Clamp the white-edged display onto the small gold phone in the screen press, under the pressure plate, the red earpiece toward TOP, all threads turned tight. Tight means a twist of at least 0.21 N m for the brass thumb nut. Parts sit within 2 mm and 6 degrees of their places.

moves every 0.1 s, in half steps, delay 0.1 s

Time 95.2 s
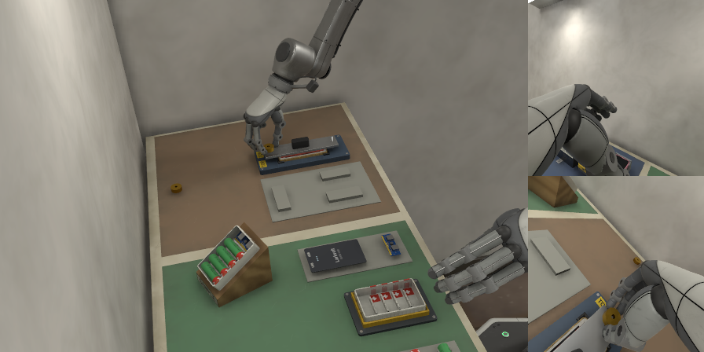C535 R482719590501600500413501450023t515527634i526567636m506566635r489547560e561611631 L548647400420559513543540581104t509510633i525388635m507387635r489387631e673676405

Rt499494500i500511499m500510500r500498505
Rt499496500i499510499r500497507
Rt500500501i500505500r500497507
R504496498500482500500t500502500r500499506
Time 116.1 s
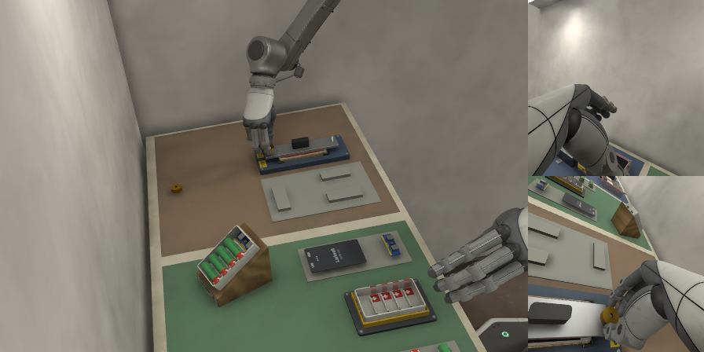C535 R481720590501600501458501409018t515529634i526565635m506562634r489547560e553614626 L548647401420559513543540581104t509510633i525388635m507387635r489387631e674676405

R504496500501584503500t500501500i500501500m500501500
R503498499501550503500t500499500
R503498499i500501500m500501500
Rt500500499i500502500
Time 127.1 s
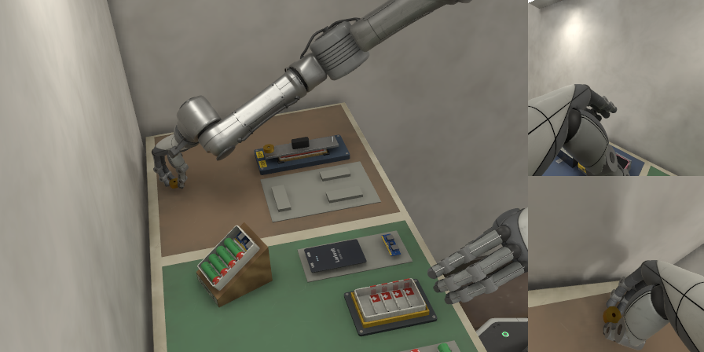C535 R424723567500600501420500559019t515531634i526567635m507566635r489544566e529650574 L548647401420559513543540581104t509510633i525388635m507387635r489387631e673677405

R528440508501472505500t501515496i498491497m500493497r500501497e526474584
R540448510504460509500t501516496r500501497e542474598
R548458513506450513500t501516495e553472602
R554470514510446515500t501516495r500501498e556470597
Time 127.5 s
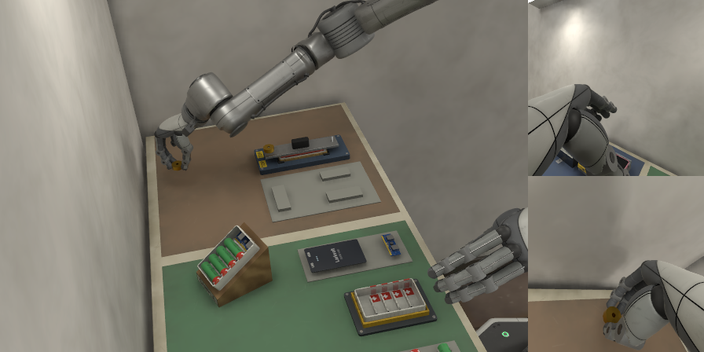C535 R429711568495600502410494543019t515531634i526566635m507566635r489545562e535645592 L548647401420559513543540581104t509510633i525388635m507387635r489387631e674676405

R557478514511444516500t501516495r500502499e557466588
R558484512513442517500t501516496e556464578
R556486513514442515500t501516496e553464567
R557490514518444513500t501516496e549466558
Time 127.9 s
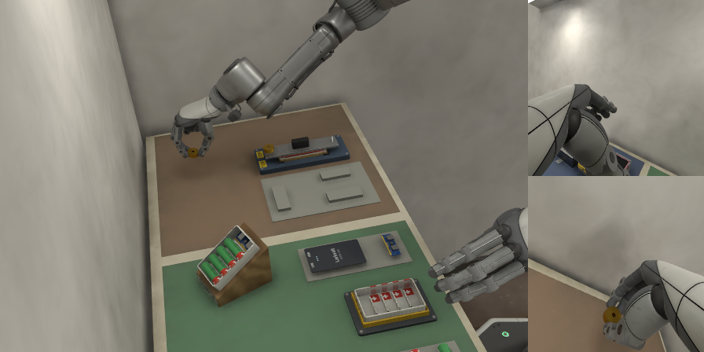C535 R439706571481598507402481503019t515531634i526566635m507566635r489546560e548638611 L548647401420559513543540581104t509510633i525388635m507387635r489387631e674676405

R559492515518444513500t501516495e546468551
R558492516521442512500t501516495
R558494516523442509500t501516495
R556496515524444507500t501516496
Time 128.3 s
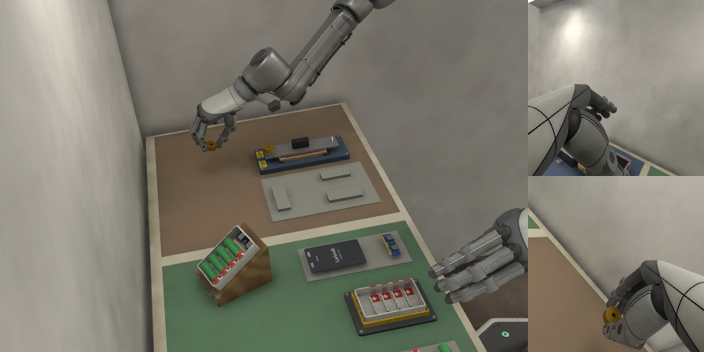C535 R450704575468594510412474460019t515531634i526566635m507566635r489547560e558631623 L548647401420559513543540581104t509510633i525388635m507387635r489387631e673676405

R556496515525446506500t501516496
R558496516526446504500t501516496
R557496518525444501500t501516496
R555498517527444498500t501516495
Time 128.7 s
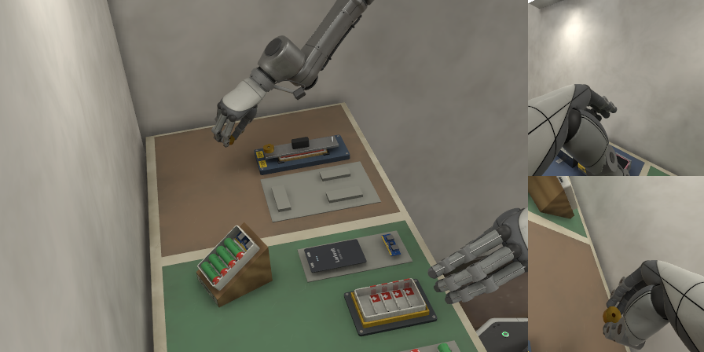C535 R462703578459590513436482425019t515531634i526566635m507566635r489547560e564622630 L548647401420559513543540581104t509510633i525388635m507387635r489387631e673676405

R555498517526446495500t501516495
R557498518527446493500t501516495
R557498518527446490500t501516496
R557498518526446488500t501516496
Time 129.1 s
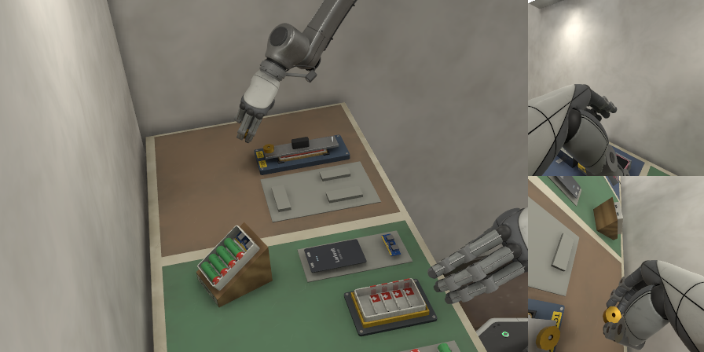C535 R473703581455588513471500404019t515531634i526566635m507566635r489547560e563608633 L548647401420559513543540581104t509510633i525388635m507387635r489387631e673676405

R554496519524446487500t501516496m499494498
R554498519524446484500t501516495
R554498519522446483500t501516495
R553498520521444480500t501516495
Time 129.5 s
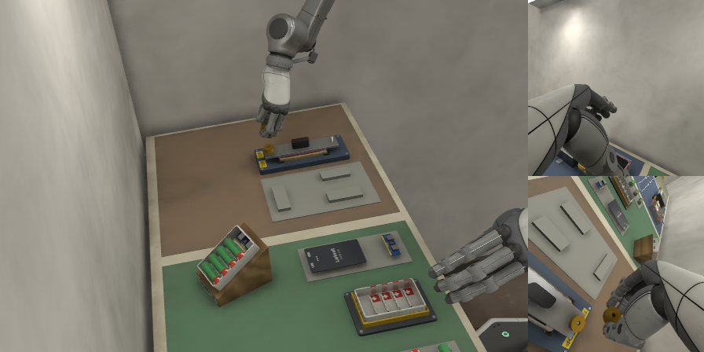C535 R484703584457590512511519402019t515531634i526566635m506566635r489547560e557594630 L548647401420559513543540581104t509510633i525388635m507387635r489387631e673676405

R553498520520444479500t501516495
R551496519518446478500t501515495
R551496519516446477500t501515496
R550498521514444476500t501515496
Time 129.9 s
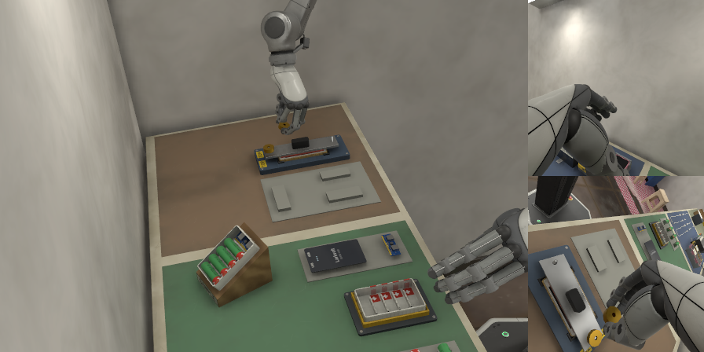C535 R495703588465593509552527419019t515531634i526567635m506566635r489547560e549585625 L548647401420559513543540581104t509510633i525388635m507387635r489387631e673676405

R551500519513444475500t500515496
R550500518510444476500t500516496
R550502518508444475500t500516495
R549504520506444475500t500516495
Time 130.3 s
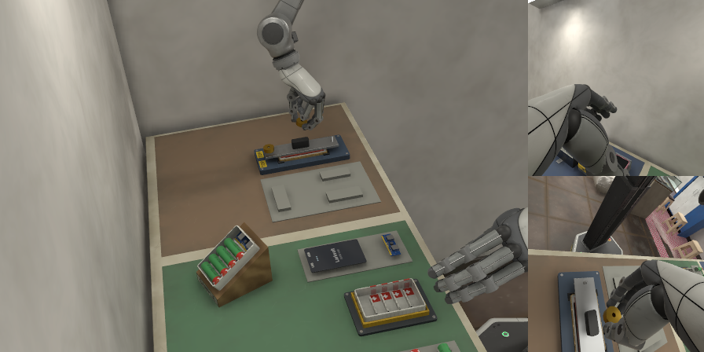C535 R506704591478597506583522449019t515531634i526567635m506566635r489547560e545586622 L548647401420559513543540581104t509510633i525388635m507387635r489387631e673676405

R549508520503444476500t500515495
R550512518502444478500t500515496
R546518516500446481500t500515496
R539526512499456486500t500515496
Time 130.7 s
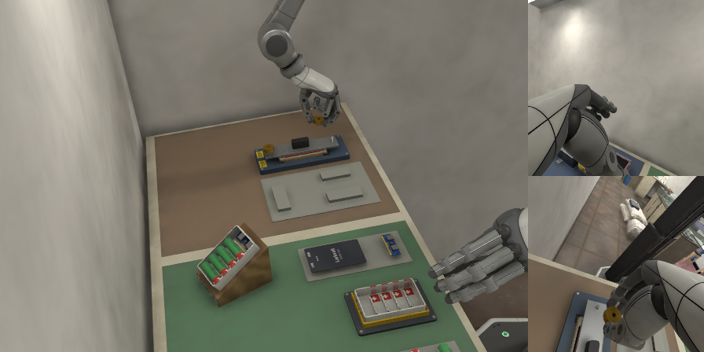C535 R517706595493600501599507488019t515531634i526567635m506566635r489547560e543591621 L548647401420559513543540581104t509510633i525388635m507387635r489387631e673676405

R530534509501468491500t500516496
R519536504500482496500t500516495
R510532503501492498500t500516495
R503518502t500515495
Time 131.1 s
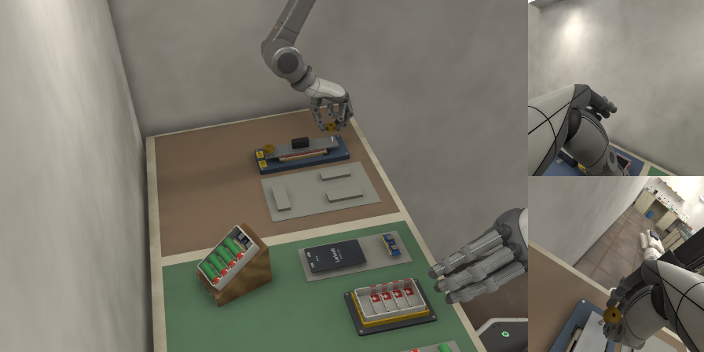C535 R523713597500600499599500513019t515531634i526567635m506566635r489547560e543599621 L548647401420559513543540581104t509510633i525388635m507387635r489387631e673676405

Rt500515496
R503496499500500500500t500515496
Rt500515496
R503498499t500515496
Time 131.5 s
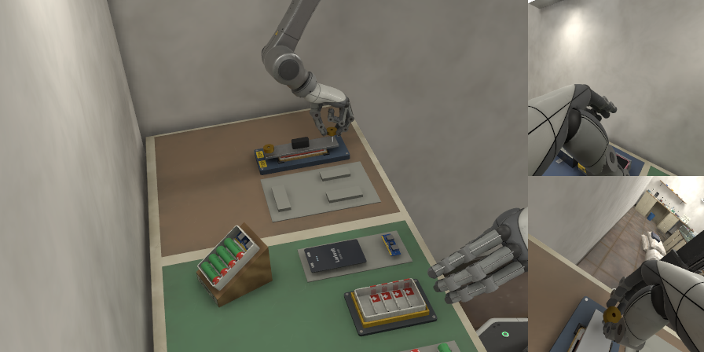C535 R523716597500600500599500514019t515531634i526567635m506566635r489547560e543602620 L548647401420559513543540581104t509510633i525388635m507387635r489387631e673676405

R501500498t500516496
R501504498501500498500t500516496
R500508500t500515495
R503512499t499515495
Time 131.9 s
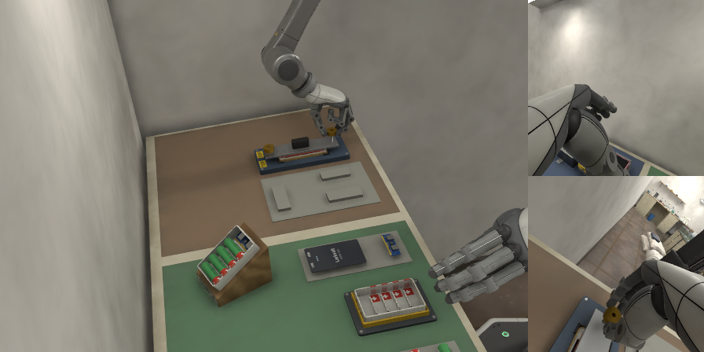C535 R523716597501600500599499514019t515531634i526567635m506566635r489547560e542603620 L548647401420559513543540581104t509510633i525388635m507387635r489387631e673676405

R504512500t499515495
R503508499500504500500t499515496
R503504499501518503500t499515496
R503500499501538503500t499515496
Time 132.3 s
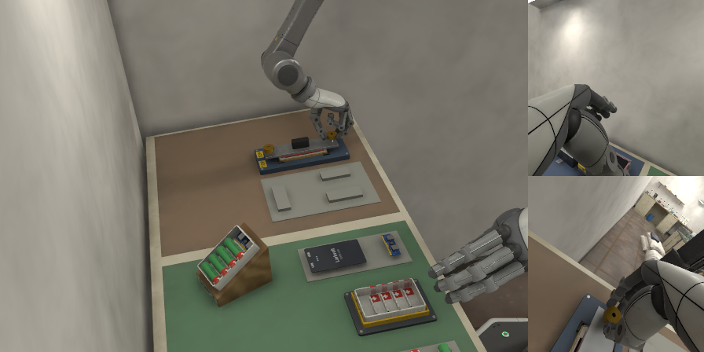C535 R523719597501600500599498513019t515531633i526567635m506566635r489547560e542606620 L548647401420559513543540581104t509510633i525388635m507387635r489387631e673676405

R503498499499560502500t499515496
R503498499499578502500t499515496
R503498499499594502500t499515496e544500531
R503498499499606502500t499516496
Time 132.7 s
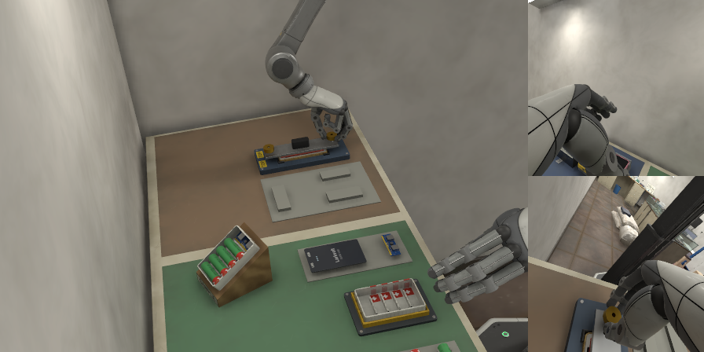C535 R523719597501600500596499472019t515531634i526567635m506566635r489547560e546605623 L548647401420559513543540581104t509510633i525388635m507387635r489387631e673676405

R503498499499612502500t499516496
R503498499501614503500t499516496
R503498499501614503500t499516496
R503498499499612502500t499516495
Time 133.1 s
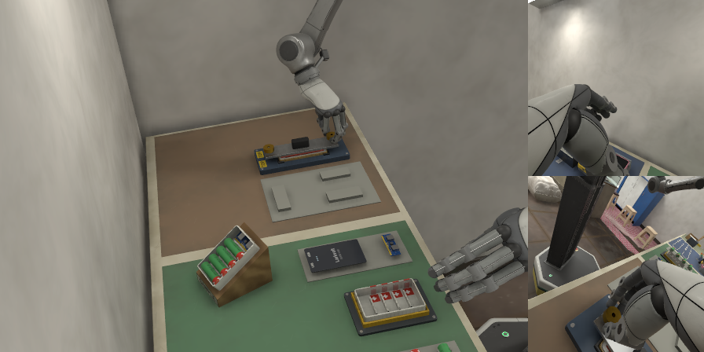C535 R523719597501600501546500411019t515531634i526566635m506566635r489547560e559603631 L548647401420559513543540581104t509510633i525388635m507387635r489387631e674676405

R503498499499612502500t499516495
R503498499500614504500t499516495
R504498500500614504500t499516496
R505498499501614503500t499516496
